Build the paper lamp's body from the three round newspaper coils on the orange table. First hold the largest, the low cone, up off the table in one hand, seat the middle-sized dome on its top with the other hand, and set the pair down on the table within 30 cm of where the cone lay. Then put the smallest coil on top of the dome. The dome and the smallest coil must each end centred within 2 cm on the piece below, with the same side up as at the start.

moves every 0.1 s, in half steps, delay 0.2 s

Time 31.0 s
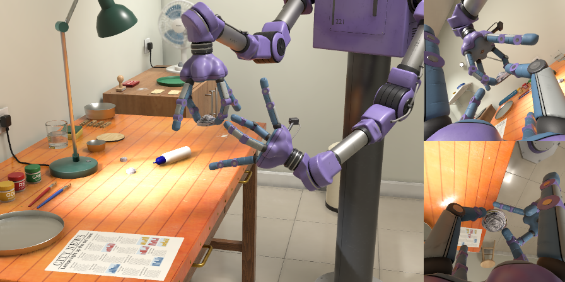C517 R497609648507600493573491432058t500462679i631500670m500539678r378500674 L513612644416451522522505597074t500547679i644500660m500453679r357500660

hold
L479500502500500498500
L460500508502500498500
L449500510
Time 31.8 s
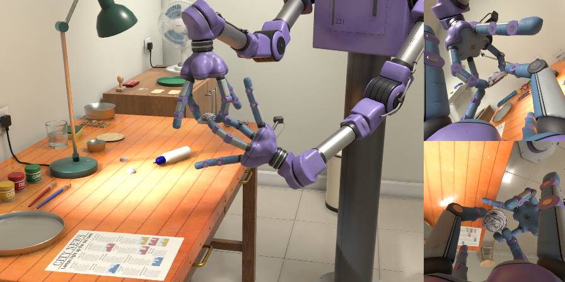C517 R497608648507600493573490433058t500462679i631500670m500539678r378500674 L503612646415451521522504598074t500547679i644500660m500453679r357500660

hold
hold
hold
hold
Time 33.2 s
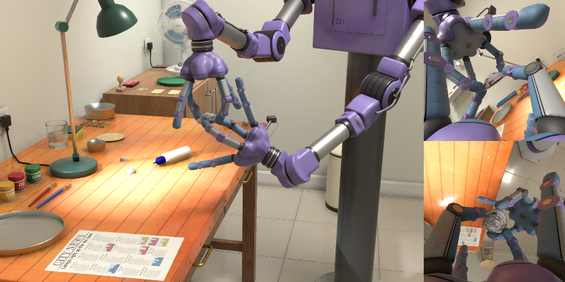C517 R497608648507600493573490433058t500462679i631500670m500539678r378500674 L499612647415452521522504598061t500540679i642500661m500459679r354500658

Lt500495498i493500505m500509497r508500506
Li495500504r508500506
Li496500503r508500505
Li494500504r508500505
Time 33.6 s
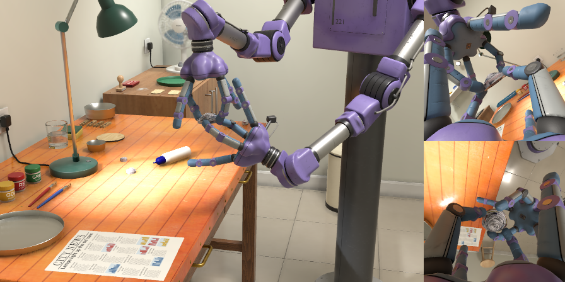C517 R497608648507600493573490432058t500462679i631500670m501539678r378500674 L499612647415452521522504598058t500538678i634500668m500461678r363500664

Li497500502r508500505
Rt500504499i501500499m499495499 Lr508500505
Rt500501500m500498500 Li499500501r508500505
Rt500499500i501500500m500501500 Li498500501r509500504
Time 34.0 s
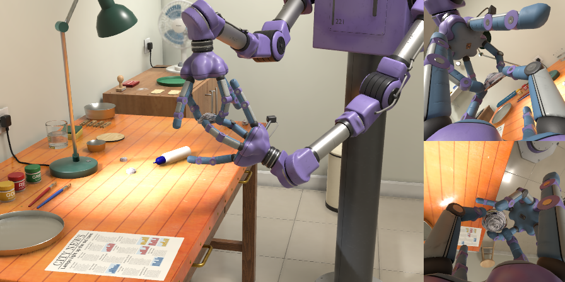C517 R497608648507600493573490432058t500462679i631500670m501539678r378500674 L499612647415452521522504598058t500538678i629500671m500461678r372500671

Rt500497500i502500499m500503500 Li499500501r507500504
Rt500496500m500504500 Lr506500503
Li499500501
Rt500497500i505500496m500501500r492500495 Li500500499
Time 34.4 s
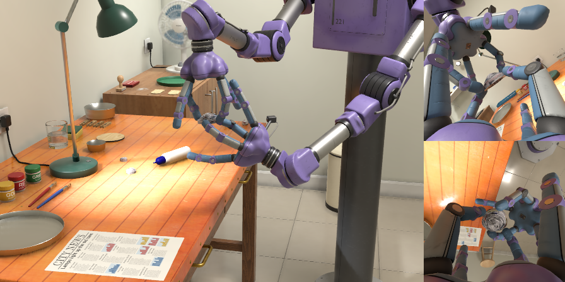C517 R497608648507600493573490432062t500460679i630500670m501541679r378500674 L499612647415452521522504598057t500539678i628500672m500462678r382500676

Ri510500493r484500490
R500498500i510500492m499500500r482500488
R498488502i510500492r486500490
R498474502i507500494m500501500r490500492
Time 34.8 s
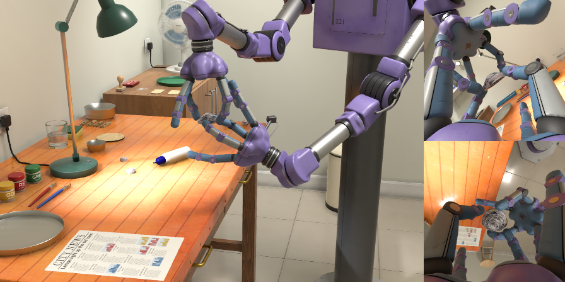C517 R497608648507600493573490433068t500456679i636500666m501543679r368500668 L499612647415452521522504598057t500539678i624500674m500462678r384500677

R498456502m500501500
R497448504r496500497
R495464503i502500499r498500498
Rr499500499
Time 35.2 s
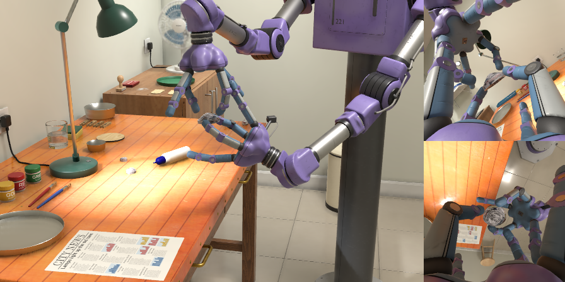C517 R497601648507600493573490433069t500456679i645500659m500544679r356500659 L499612647415452521522504598057t500539678i622500675m500462678r384500677

hold
hold
R478498506t500506500m500494500 L521500496
R454500515498498502500t500512500m500488500 L543500490
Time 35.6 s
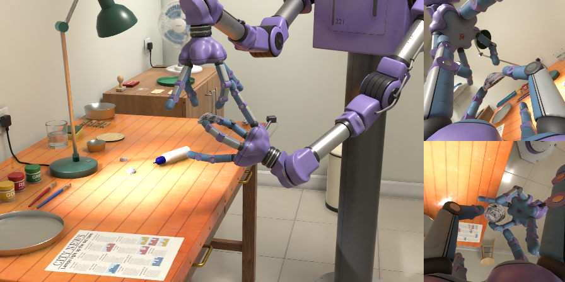C517 R496598648507600493573490433069t500456679i645500658m500544679r358500661 L499612647415452521522504598057t500539678i622500675m500462678r384500677

R436516532492496511500m500488500 L564502486
R434538546488494518500t500504498i500500499m500495498r497500498 L573500484
R438554557487494524500t500502500i501500499m500496500r496500497 L568500485
R441558562484492527500t500503499i501500499m500496499r497500497 L553498490
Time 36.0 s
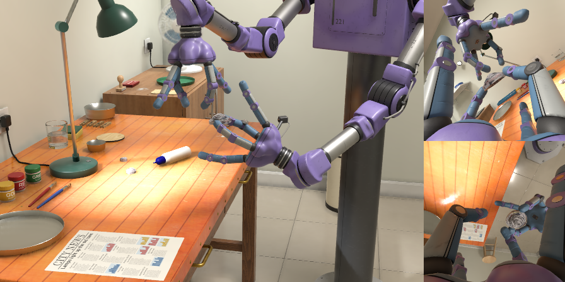C517 R486601653503599490575491434047t500467679i645500659m500534679r358500661 L509612645415453521522504598057t500539678i622500675m500462678r384500677

R443562562484492529500t500506499i499500501m500493498r503500502 L529498496
R443562562484492529500t500499500i503500497m500501500r499500499
R443562560487492526500t500498501i504500496m500502501r495500496
R443562562490492520500i504500496r492500493 L500500500
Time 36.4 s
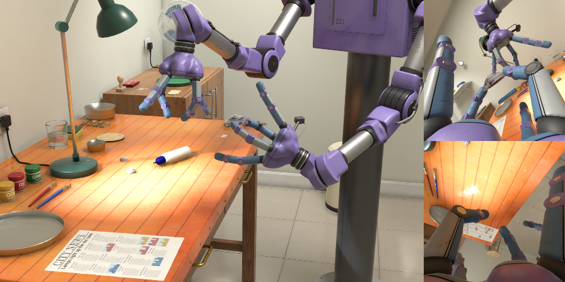C517 R472613666484596478580500440039t500471678i642500661m500529677r359500662 L519612643415452521522504598057t500539678i622500675m500462678r384500677

R441562560495490513500i505500496r496500497
R441562560501490506500
R442560558509490496500
R439560559516490489500i501500499
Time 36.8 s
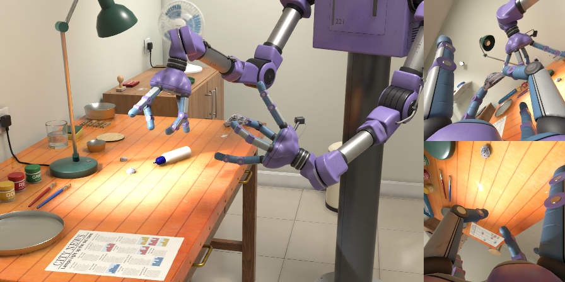C517 R459626678474592471584507445045t500468679i644500659m500532679r354500657 L519612643415452521522504598057t500539678i622500675m500462678r384500677

R438558557519488485500
R440558557520488484500
R442554554520490484500
R445552550520490484500
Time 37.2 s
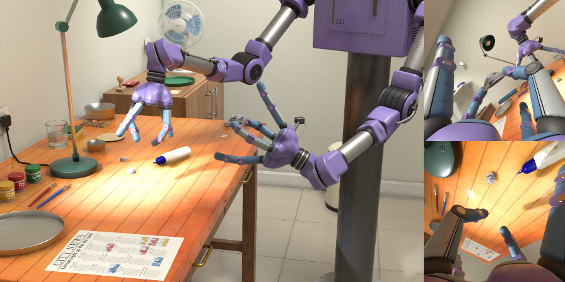C517 R446639691484597480588505454045t500468679i646500657m500532679r354500658 L519612643415452521522504598057t500539678i622500675m500462678r384500677

R453544542517492487500
R460536535514492491500
R477522522509494496500
R492508509504498499500
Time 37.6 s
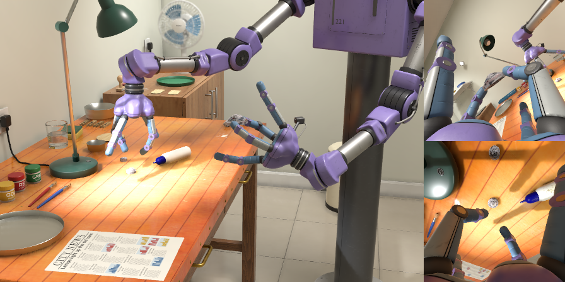C517 R436650702497600493592500460045t500468679i646500657m500532679r354500658 L519612643415452521522504598057t500539678i622500675m500462678r384500677

R500502502
hold
hold
R500514500
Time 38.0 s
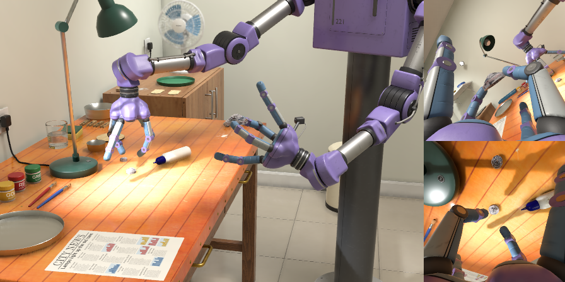C517 R434652704499600496593500462045t500468679i646500657m500532679r354500658 L519612643415452521522504598057t500539678i622500675m500462678r384500677

R498534500
R498552500500502500500
R500558498
R500552498
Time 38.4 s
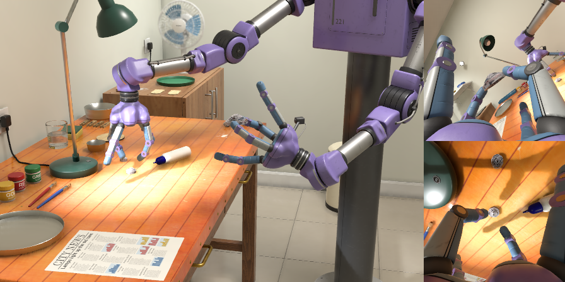C517 R434657704499600496593500462045t500468679i646500657m500532679r354500658 L519612643415452521522504598057t500539678i622500675m500462678r384500677

R498538498
R498520500500500502500
R498508500
hold
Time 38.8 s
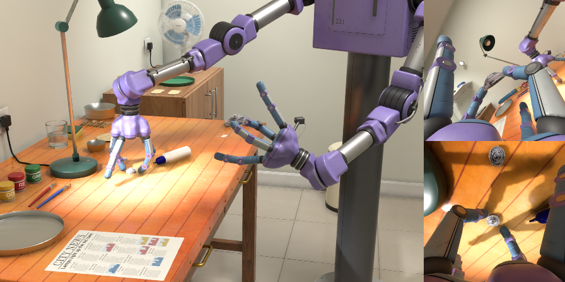C517 R434667704499600496592500462044t500468679i646500657m500532679r354500658 L519612643415452521522504598057t500539678i622500675m500462678r384500677

hold
R502504500t500501501m499498501
R500502500t500504501m499496501
hold
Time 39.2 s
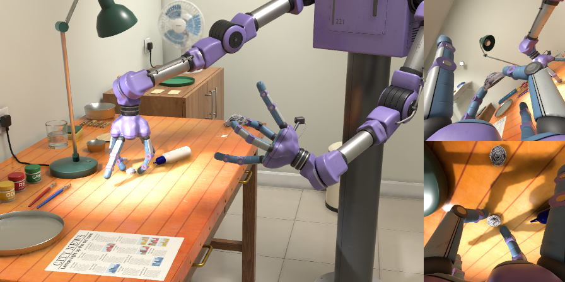C517 R433667704498600496592500461044t500469678i646500657m500532678r354500658 L519612643415452521522504598057t500539678i622500675m500462678r384500677

Rt500506500m500494500
Rt500506500m500494500
Rt500506500m500494500
Rt500501499m500499499
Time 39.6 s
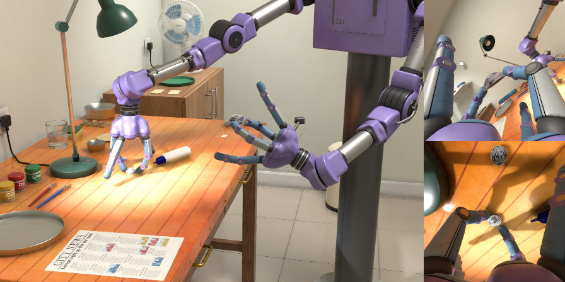C517 R433667704498600496592500462033t500474679i646500657m500527679r354500658 L519612643415452521522504598057t500539678i622500675m500462678r384500677

Rt500503498i498500502m500494497r502500502
Rt500505496i493500506m500491495r508500506
Rm500492496
Rt500505498i492500506r508500506
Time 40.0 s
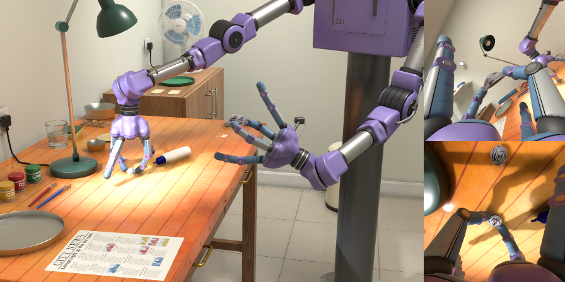C517 R433667704498600496592500462029t500476679i646500658m500525679r355500658 L519612643415452521522504598057t500539678i622500675m500462678r384500677

Ri492500506m500493497r508500506
Ri492500506r508500505
Ri492500505r508500505
Ri492500505r508500505
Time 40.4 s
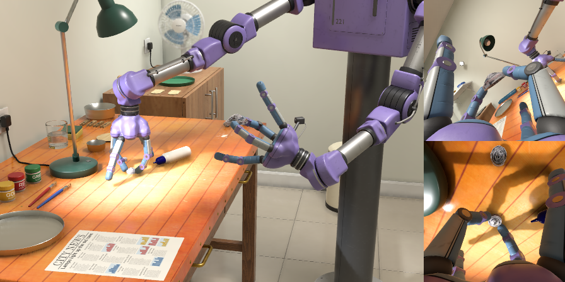C517 R433667704498600496592500462028t500477679i636500666m500524678r366500666 L519612643415452521522504598057t500539678i622500675m500462678r384500677

hold
Ri493500504r505500503
R502498502r505500503
R502492502
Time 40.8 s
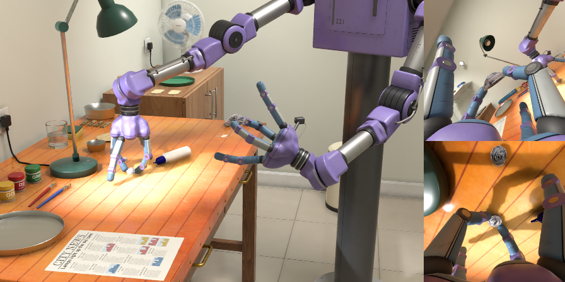C517 R433667704498600496592500462028t500477679i627500671m500524678r374500672 L519612643415452521522504598057t500539678i622500675m500462678r384500677

R500480502
R500466498i498500501
R507452493498502502500
R515440489495502503500
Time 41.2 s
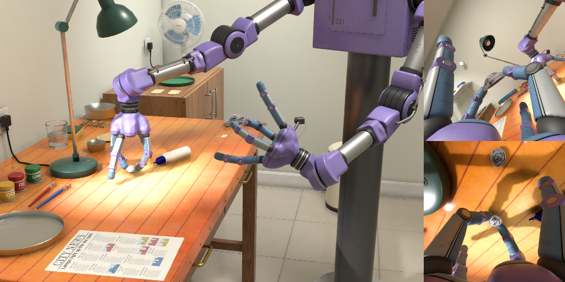C517 R433664704498600496592500461028t500476679i623500674m500524679r378500674 L519612643415452521522504598057t500539678i622500675m500462678r384500677

R525436478493504505500
R538440465491508506500
R550442455488510510500
R555442448485510511500
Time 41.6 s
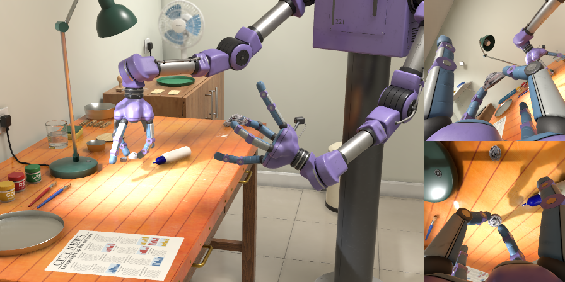C517 R437651700494599492591502459028t500476679i621500674m500524679r379500674 L519612643415452521522504597057t500539678i622500675m500462678r384500677

R560440445485510511500
R560440443485512511500
R560438443484512511500
R558440442486510509500
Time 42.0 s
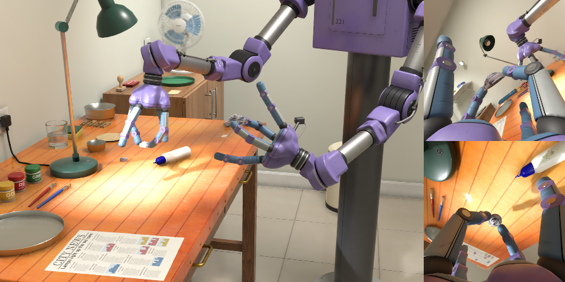C517 R449638689484597482587506451028t500476679i621500674m500524679r379500674 L519612643415452521522504597057t500539678i622500675m500462678r384500677

R558440442491510504500
R559438440497510495500
R557438440502510488500
R555438440507508483500
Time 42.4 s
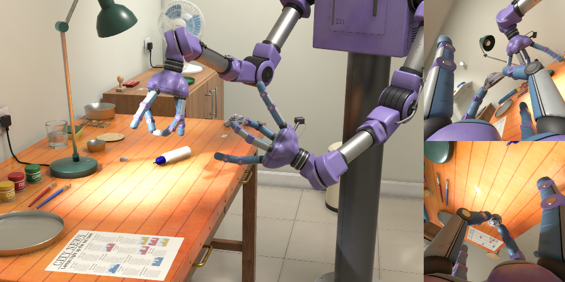C517 R461625676477594476583506444028t500476679i621500675m500524679r379500674 L519612643415452521522504598057t500539678i622500675m500462678r384500677

R555438440508508479500 L494500501
R555438442509508477500 L475500505
R554440444511508478500 L453500509
R552440445511508478500 L434500513
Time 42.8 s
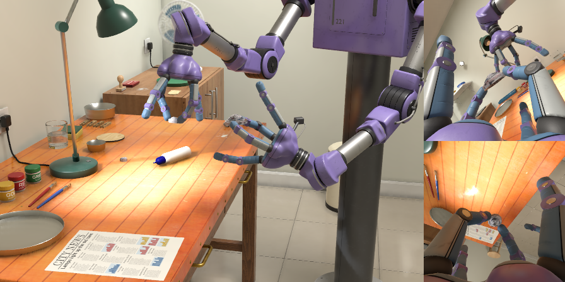C517 R474612664488597481579498438028t500476679i621500675m500524679r379500674 L518612643415452521522504598057t500539678i622500675m500462678r384500677

R549446449508506481500 L427500516
R536458460505504485500 L434500515
R525472475504504489500 L451500511
R513486488 L475500505i507500496m501508497
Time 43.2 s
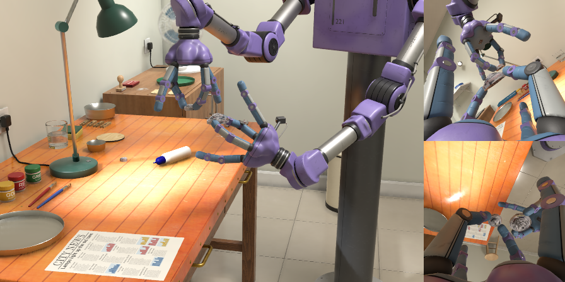C517 R485600653501599488574491434028t500476679i621500675m500524679r379500674 L504612646415451521522504598057t500539678i622500675m500462678r384500677

hold
hold
hold
L500502500
